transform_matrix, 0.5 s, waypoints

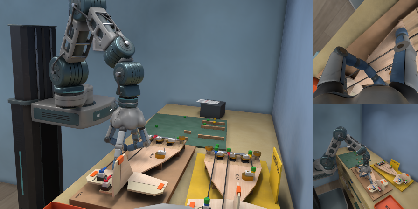R 444 -286 859, 0 -1 -100, 99 15 0, 0, tips 0 -7 128, 107 0 151, 0 8 128, -106 0 152. Base. Camera 848 -1126 1254, -34 91 -24, 93 35 4
matrix: -0.148 0.989 -0.002 0.444 0.989 0.147 -0.011 -0.286 -0.010 -0.004 -1.000 0.859; gripper: 0.000; thumb: 0.000 -0.007 0.128; index: 0.107 0.000 0.151; middle: 0.000 0.008 0.128; ring: -0.106 0.000 0.152
base: 0.000 0.000 0.000

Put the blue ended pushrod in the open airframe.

matrix: -0.147 0.989 -0.001 0.444 0.989 0.147 -0.016 -0.286 -0.015 -0.004 -1.000 0.859; gripper: 0.013; thumb: 0.000 -0.016 0.128; index: 0.120 0.000 0.141; middle: 0.000 0.015 0.128; ring: -0.120 0.000 0.142
